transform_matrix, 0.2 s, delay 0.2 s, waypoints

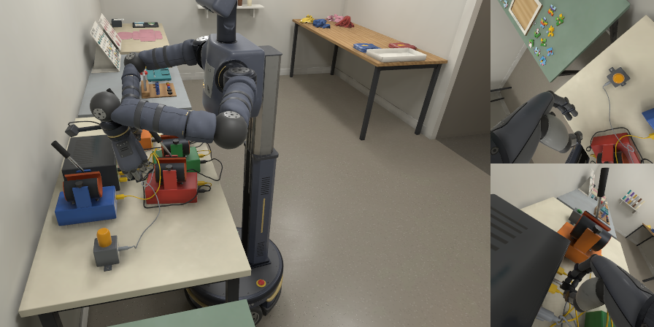R 441 -200 891, 11 -1 -99, -12 -99 0, 10, tips 16 33 124, 24 58 125, 6 59 124, -10 43 56, -22 42 51. L 441 372 1133, -24 -63 -74, 14 -78 61, 29, tips 15 -25 124, 23 -68 126, 6 -69 125, -10 -40 66, -22 -39 59. Base. Camera 457 1328 1711, -30 -80 -52, -94 33 4
right matrix: 0.987 -0.119 0.109 0.441 -0.119 -0.993 -0.009 -0.200 0.109 -0.004 -0.994 0.891; gripper: 0.010; thumb: 0.016 0.033 0.124; index: 0.024 0.058 0.125; middle: 0.006 0.059 0.124; ring: -0.010 0.043 0.056; little: -0.022 0.042 0.051
left matrix: 0.961 0.136 -0.240 0.441 -0.046 -0.778 -0.626 0.372 -0.272 0.613 -0.742 1.133; gripper: 0.029; thumb: 0.015 -0.025 0.124; index: 0.023 -0.068 0.126; middle: 0.006 -0.069 0.125; ring: -0.010 -0.040 0.066; little: -0.022 -0.039 0.059
base: 0.000 0.000 0.000

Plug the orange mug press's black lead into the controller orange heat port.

right matrix: 0.987 -0.119 0.109 0.446 -0.119 -0.993 -0.009 -0.200 0.110 -0.004 -0.994 0.891; gripper: 0.000; thumb: 0.018 0.061 0.112; index: 0.021 0.042 0.119; middle: 0.005 0.047 0.119; ring: -0.010 0.043 0.055
left matrix: 0.962 0.149 -0.227 0.441 -0.028 -0.777 -0.629 0.372 -0.270 0.611 -0.744 1.133; thumb: 0.014 -0.024 0.124; index: 0.023 -0.069 0.126; little: -0.021 -0.039 0.058
base: -0.001 0.000 0.000
